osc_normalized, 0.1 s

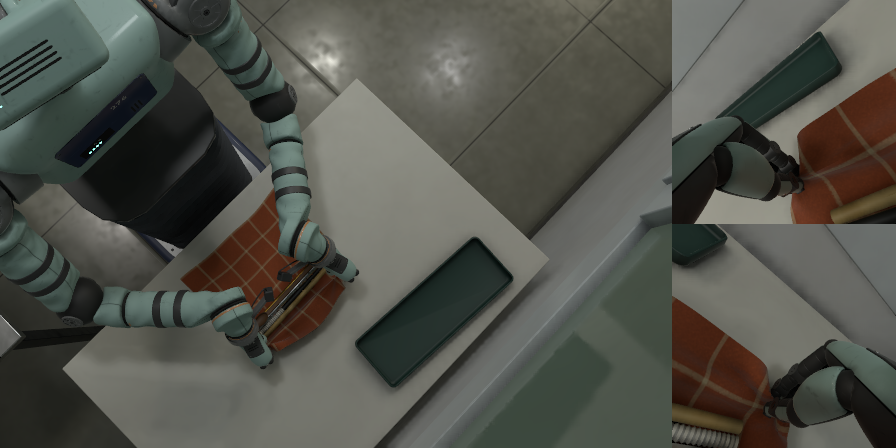R 531 -124 39, 0 0 -100, 93 -38 0, 0, tips 13 33 105, 18 43 105, 3 40 106. L 534 108 38, 1 0 -100, -95 -33 -1, 0, tips 12 -34 105, 19 -43 106, 4 -38 106. Base. Camera 580 39 1451, -9 9 -99, 72 70 0

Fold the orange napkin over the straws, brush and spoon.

[-0.010, -0.009, 0.008, 0.000, -0.018, 0.097, 1.00, 0.000, 0.000, 0.000, 0.000, 0.000, 0.000, 0.000, 0.000, 0.000, -0.006, 0.003, 0.009, 0.000, -0.018, -0.084, 1.00, 0.000, 0.000, 0.000, -0.006, 0.003, -0.006, 0.000, 0.000, 0.000, 0.000, 0.000, 0.000]
